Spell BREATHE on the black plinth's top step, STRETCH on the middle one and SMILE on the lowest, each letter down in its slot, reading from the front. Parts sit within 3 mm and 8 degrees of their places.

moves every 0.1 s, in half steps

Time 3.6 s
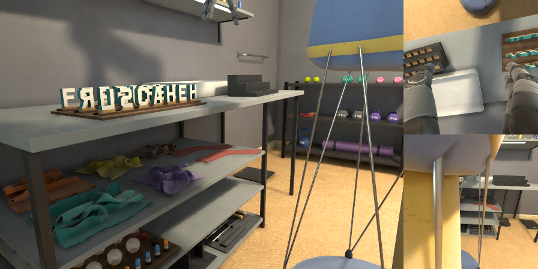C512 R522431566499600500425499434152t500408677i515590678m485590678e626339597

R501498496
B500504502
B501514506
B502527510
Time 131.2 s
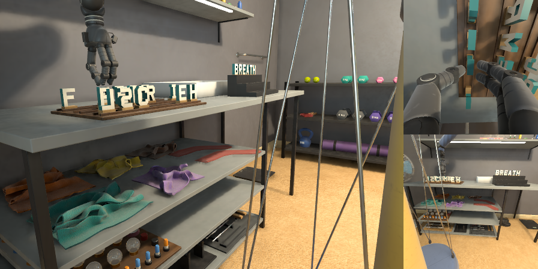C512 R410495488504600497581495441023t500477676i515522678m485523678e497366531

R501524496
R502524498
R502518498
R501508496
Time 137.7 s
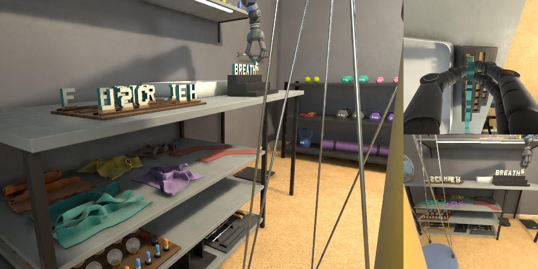C512 R582470687505600496585494448011t500482676i515516678m485515678e607347587

R500530490
R499510492
hold
hold
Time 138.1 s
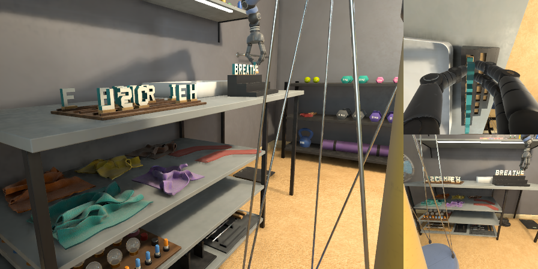C512 R582473687505600497585495447011t500482676i515516678m485515678e607350586

R501496492
R501498492
R501502492500498500500
R503504492500494500500
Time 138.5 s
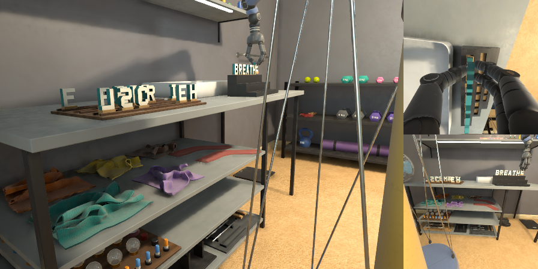C512 R582473687504600497586495449011t500482676i515516678m485515678e607350586

R503504492
R503502492
R501504492
R501508492
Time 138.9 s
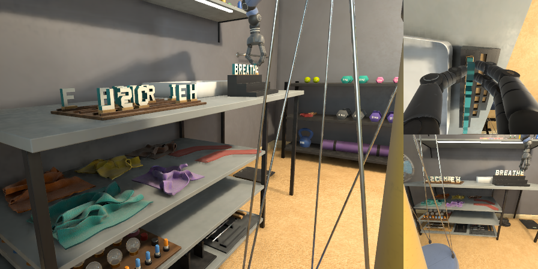C512 R582475687504600497586495450011t500482676i515516678m485515678e607351586

R501510492
R501510492
R501504492
hold
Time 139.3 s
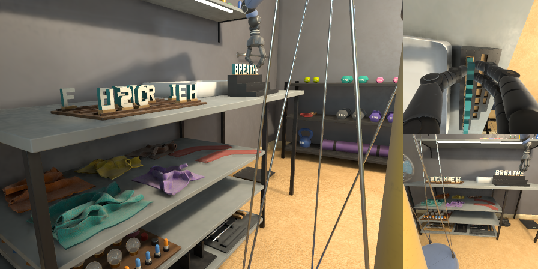C512 R582478687504600497586495450011t500482676i515516678m485515678e606353586

hold
R501496492t500505498i500496498m500495498
Rt500501500i500499500m500499500
Rt500499500i500502500m500502500
Rt500497500i500503500m500503500
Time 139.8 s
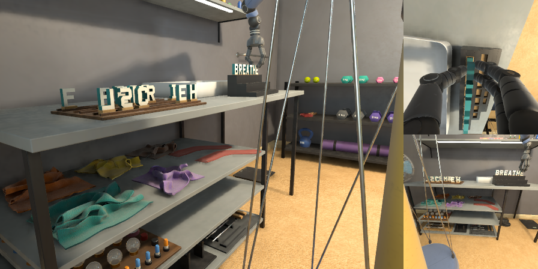C512 R582478687504600497586495450014t500481676i515517678m485517678e606353586

Rt500496500i500504500m500504500
hold
Ri500503500m500504500
Rt500499500
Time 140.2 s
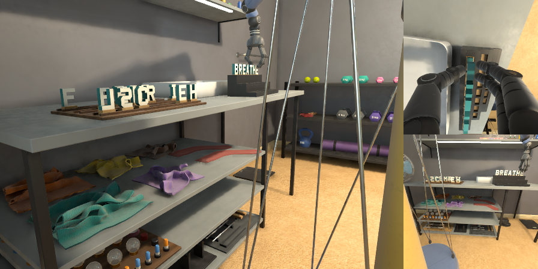C512 R582478687504600497586495450021t500477676i515521678m485521678e606353586

R502486490t500499500
R498470487
R486458475
R469456456
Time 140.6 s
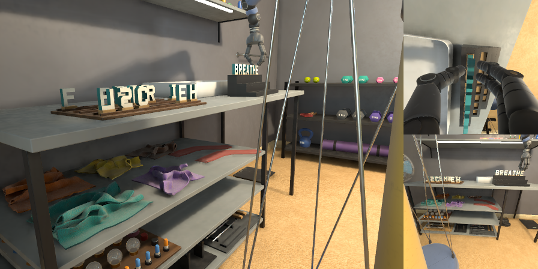C512 R580473685504600497586495450023t500476676i515522678m485522678e610348586

R451462434500502500500
R432474415
R418486402500502502500
R412496399e518492499
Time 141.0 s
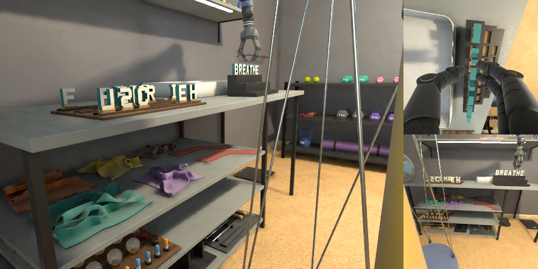C512 R567467668504600499586496449024t500476676i515522678m485523678e623340586

R413502397499500504500e508496499
R412504399499500504500e500504500
R414502399499502504500e493502503
R413506397499502504500
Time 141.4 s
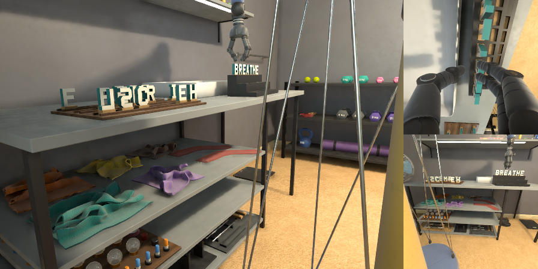C512 R548469647503600500585498448024t500476676i515522678m485523678e626339585

R412502399501502504500
R412504399501502504500
R414504399
R414504401499502504500e457506504
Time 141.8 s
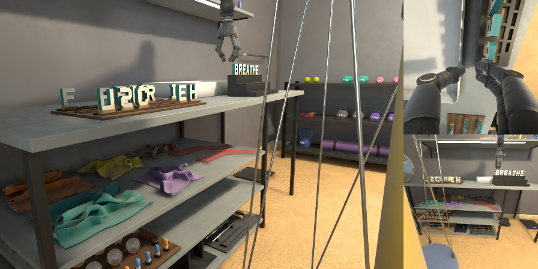C512 R530470625500600501585500447024t500476676i515522678m485523678e622340586

R412504399501502504500e452502506
R414506401501502504500e450508505
R414510399499502504500e444516506
R414514399499502504500e438520505
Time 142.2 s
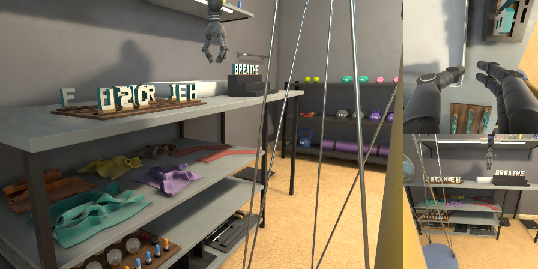C512 R512472604498600502584503445024t500476676i515522678m485523678e611341587

R414514401501502504500e431516502
R414516401
R414512401501502504500
R414514399501502504500
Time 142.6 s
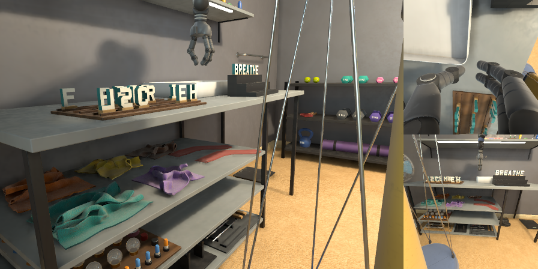C512 R493476582496600503583505444024t500476676i515522678m485523678e595345586

R416514402503502505500e412516490
R414512401e407516485
R416512402502502502500e406526481
R414514399501502504500e405528477
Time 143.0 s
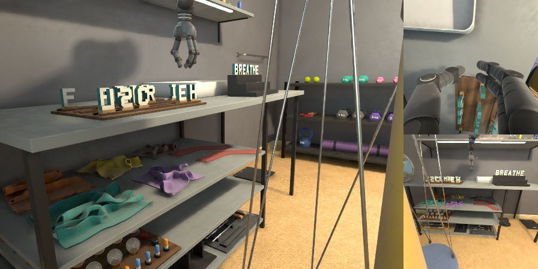C512 R475479561494600505582508443024t500476676i515522678m485523678e575348583

R416520400e403530473
R416514402501500504500e402522468
R414516401
R416518402502502502500
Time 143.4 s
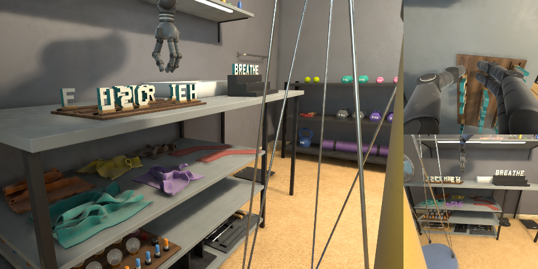C512 R457484540492600506581510443024t500476676i515522678m485523678e553353575

R416520402504502503500
R416522402503502505500
R424524411e414528448
R436526424
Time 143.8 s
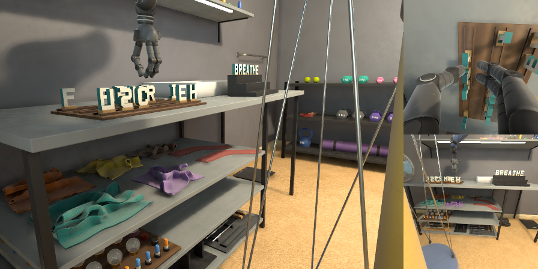C512 R439489520491599507580512441024t500476676i515522678m485523678e532360564

R453524445
R474522465
R489516484
hold
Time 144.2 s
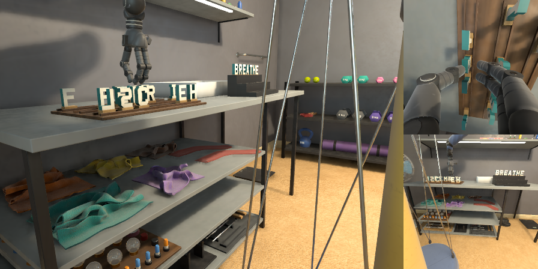C512 R432495511491599507580512441024t500476676i515522678m485523678e524364557

hold
hold
hold
Rt500493500i500496501m500496501
hold
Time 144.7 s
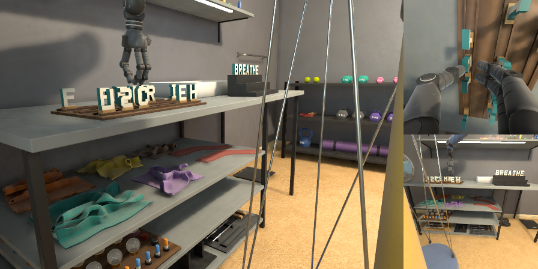C512 R432495511490599507580512442025t500475676i515522678m485522679e524364557

Rt500492500i500496501m500496501
Rt500493500i500496500m500495500
Ri500495500m500494499
Rt500497500i500495499m500494499
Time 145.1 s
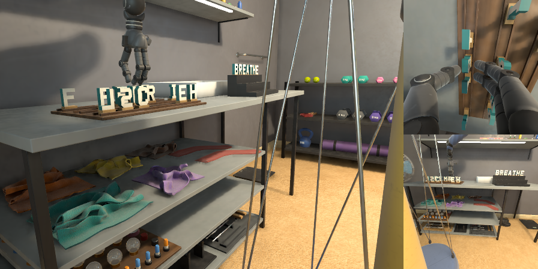C512 R432495511490599507580512442028t500465676i515516679m485516679e524364557

Ri500494499m500495499
hold
hold
Ri500499500m500499500
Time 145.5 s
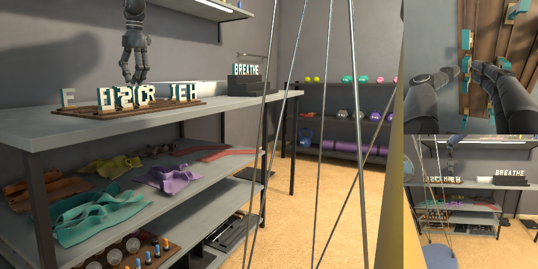C512 R432495511490599507580512442024t500464676i515511678m485511678e524364557

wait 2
R500502498
R498508500
R498516500
R500522498
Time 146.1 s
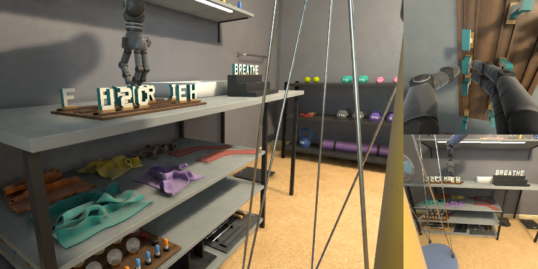C512 R432496512490599507580512442024t500464676i515511678m485511678e524366557

R501522496
R500518498
R500510498
hold
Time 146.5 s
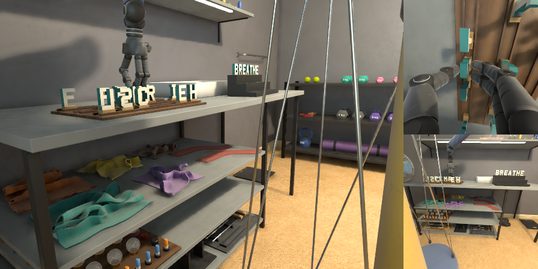C512 R432501512490599507580512442024t500464676i515511678m485511678e523368556

hold
Rt500504500i500494497m500494497
hold
Rt500503500i500494497m500494497
Ri500496498m500496498
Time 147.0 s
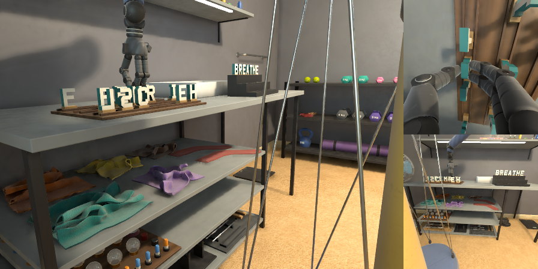C512 R432501512490599507580512442015t500468676i515505675m485505676e523368556

Ri500497498m500497498
Rt500501500i500497498m500497498
Rt500502500i500496498m500496498
Rt500503499i500495497m500495497
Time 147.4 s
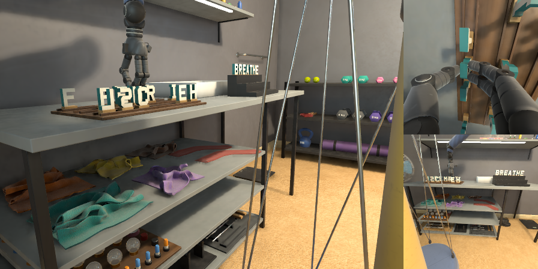C512 R432501512490599507580512442014t500467677i515503674m485503674e523368556

Rt500504499i500495497m500495497
Rt500506499i500495497m500495497
Rt500507499i500495497m500495497
Rt500508498
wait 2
R501494496
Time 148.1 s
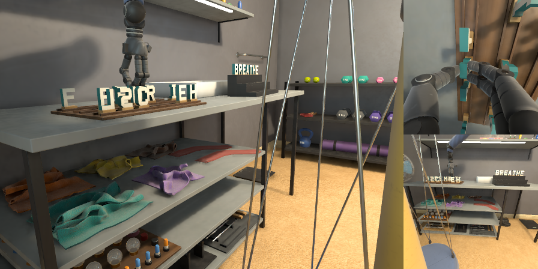C512 R432501512490599507580512442012t500467677i515501672m485502673e523368556

R501480496
R502462498
R508434501
R515408505e517444521
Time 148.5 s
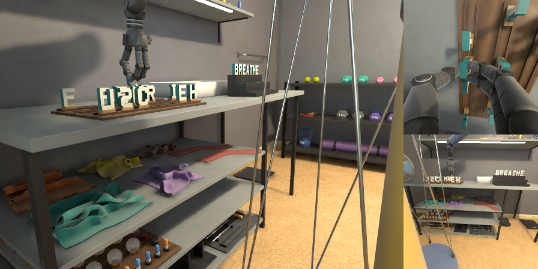C512 R433491512490599507580513442012t500468677i515501672m485502673e525364558

R530392515e533430532
R548394527502500500500
R570410541
R586432552500498500500
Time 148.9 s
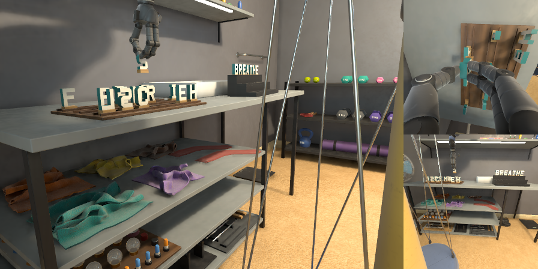C512 R445471520488599508580514442011t500468677i515501672m485502673e536350567

R600456565500498500500
R605476572500498500500
R607492574500498500500
R607500574502498500500e625488541
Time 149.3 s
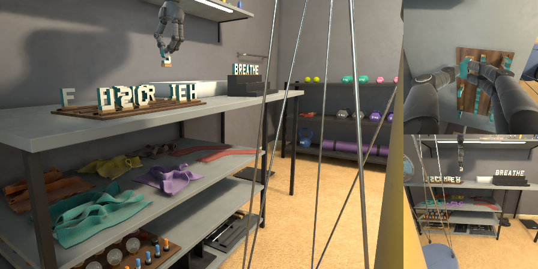C512 R467467536487599508581516443011t500468677i515501672m485502673e562346579

R607506574e626492535
R603506573502498500500e631500530
R604510576e634506522
R604508576502498502500e640504515
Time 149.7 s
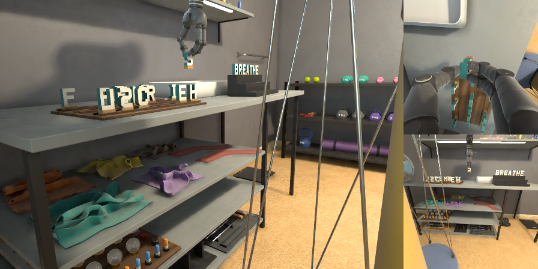C512 R489468554486598509582517445011t500468677i515501672m485502673e589344585

R604510576e639504509
R604508576502498502500e638504500
R604500579e637498494
R604502578502498502500e637504486
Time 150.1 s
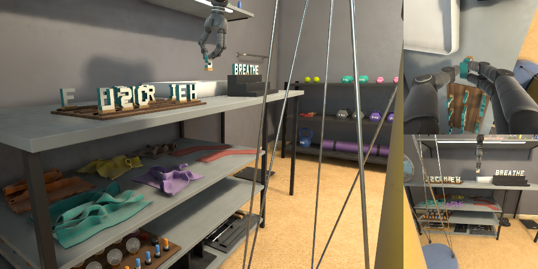C512 R511471572483598510582519446011t500468677i515501672m485502673e619344586

R602500575e629504480
R602500575502500502500e624500476
R602498577504498503500e621502469
R604500578e610506465
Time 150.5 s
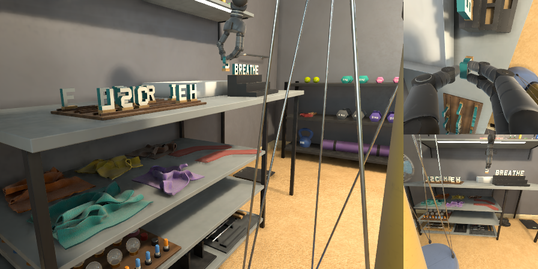C512 R533471589481598511582522448011t500468677i515501672m485502673e646345581

R600500577e600504465
R598506576502500502500e588502465
R584516566
R564530550
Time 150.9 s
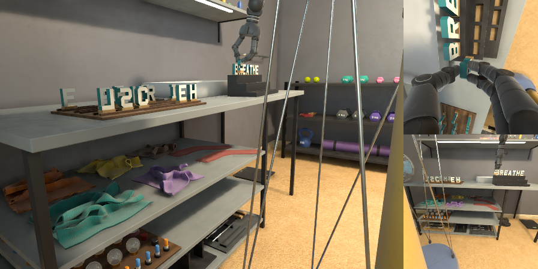C512 R553474606480597511582523448011t500468677i515501672m485502673e665345574

R541542534502500500500
R525552519
R511542506
R504526499
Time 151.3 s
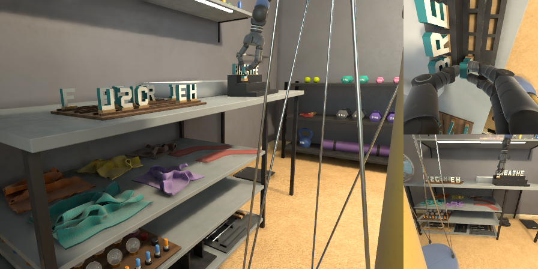C512 R557485610480597512582523448011t500468677i515501672m485502673e667348573

R501510496
hold
hold
hold
hold
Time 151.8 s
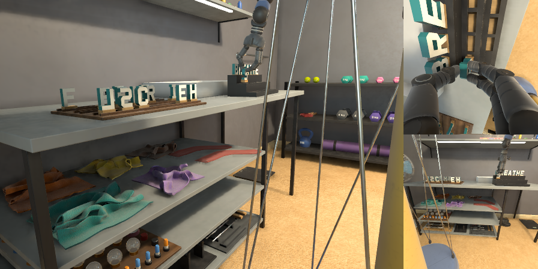C512 R557486610480597512582524448011t500468677i515501672m485502673e666348573

R500496498500498500500
R500498498
R502500498502500500500
R502502498
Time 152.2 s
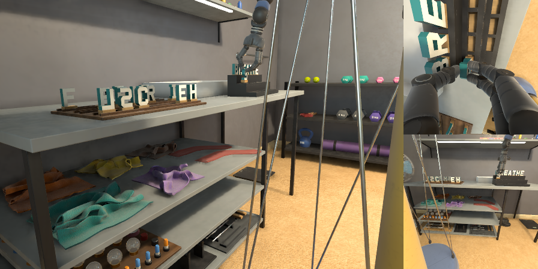C512 R557486610480597512583524449011t500468677i515501672m485502673e666348573

R503500496
R501502496
R500506498
R500510498
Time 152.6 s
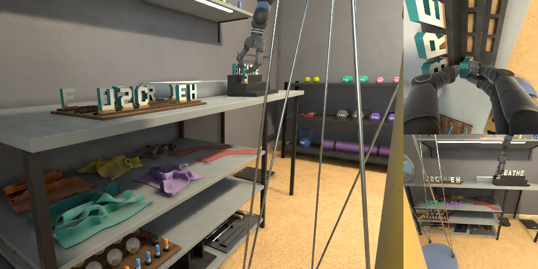C512 R558487610480597513583524449011t500467677i515501672m485501672e666349574

R501514496t500501500i500498498m500498498
R500510498
R500502498t500503499i500497498m500497498
Rt500505498i500496497m500495497
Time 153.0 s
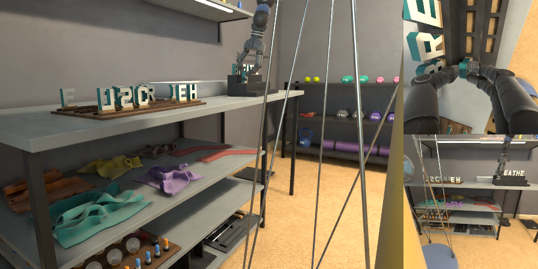C512 R558490610480597512583524449013t500466677i515501671m485501671e665350574

Rt500507498i500495497m500494497
Rt500508498i500494497
hold
hold
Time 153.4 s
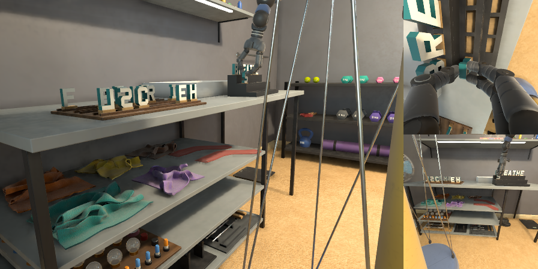C512 R558490610480597513582524449011t500466677i515500671m485500671e665350574

hold
R499496496
hold
hold
R500496498
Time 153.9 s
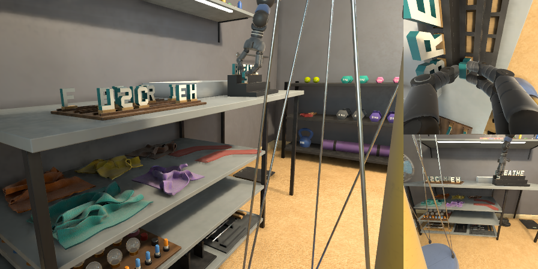C512 R558490610480597513582524449011t500466677i515500671m485500671e665350574

Rt500497500i500505503m500505503
Rt500495500i500506503m500506503
Rt500495500i500506503m500506503
Rt500497500i500505503m500505503
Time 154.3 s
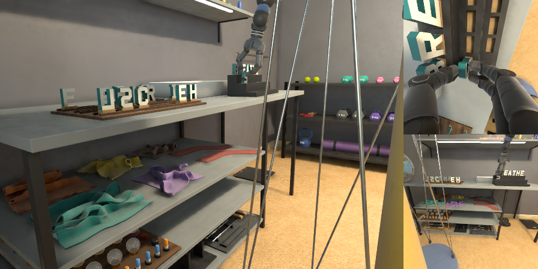C512 R558490610480597513582524449022t500462677i515505674m485506674e665350574

Rt500501500i500503502m500502502
Rt500503500m500501501
Ri500501501m500501501
hold
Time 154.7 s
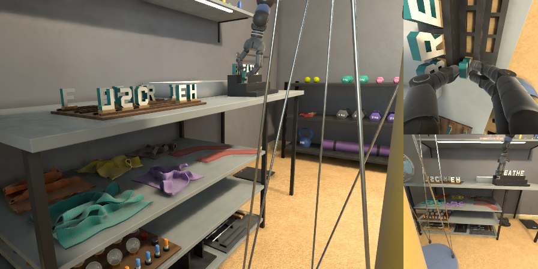C512 R558490610480597513582524449022t500464677i515508675m485508676e665350574

Ri500501501m500502501
Ri500501501m500502501
Ri500501501
Ri500501501m500501501
Ri500501501m500501501
R501492496i500501501
R499476496
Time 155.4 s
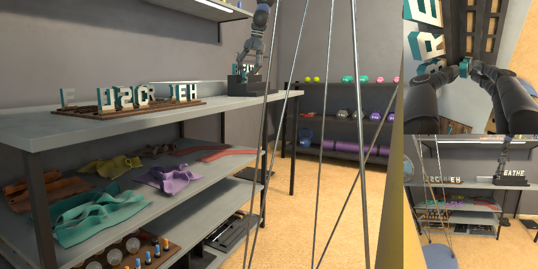C512 R558489610480597513583524449024t500464677i515511678m485511678e665350574

R495456493
R483436481
R469426466e495480503
R442434447500502498500
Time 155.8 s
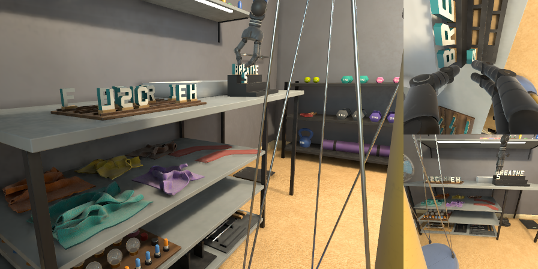C512 R553476605479597513582525449024t500464677i515511678m485511678e667347573

R421452431498502498500
R403472418
R395486414498502498500
R392496412499502496500e383500540
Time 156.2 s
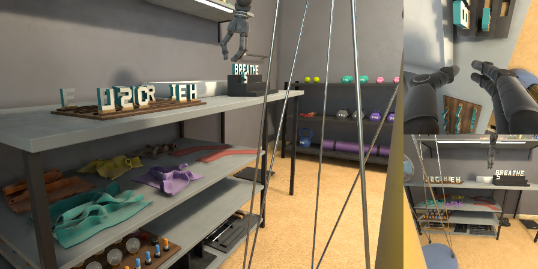C512 R532471588481597512582523447024t500464677i515511678m485511678e652346579

R392502412e376498537
R390504413498500498500e371504530
R393506416496502497500e370508523
R395508416e367508515
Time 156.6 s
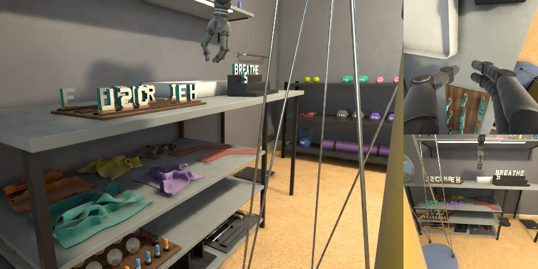C512 R509473569484598511582520446024t500464677i515511678m485511678e623346586

R395508418498502498500
R395508416498502498500
R396512412498502498500e365520494
R395512414e366518486
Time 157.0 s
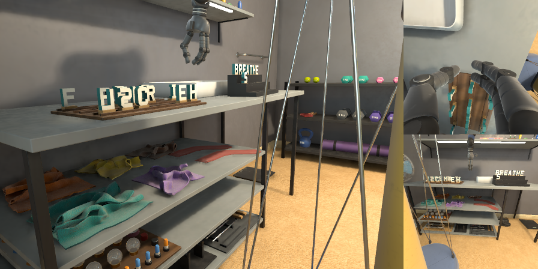C512 R486476551486598510581518444024t500464677i515511678m485511678e592348586

R394512414498502498500e362520477
R394512412e365522470
R392514412498502498500e365524462
R393514416e374522457
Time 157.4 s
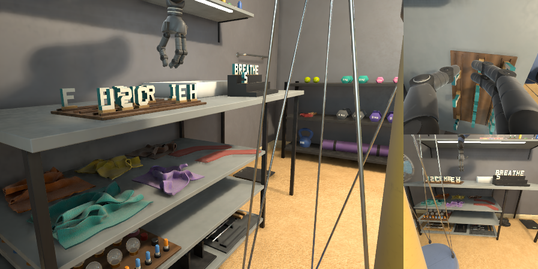C512 R464480532488599509581515443024t500464677i515511678m485511678e561352579

R393514416498502500500e377522450
R394518414
R395520414500500500500
R395524416500500500500
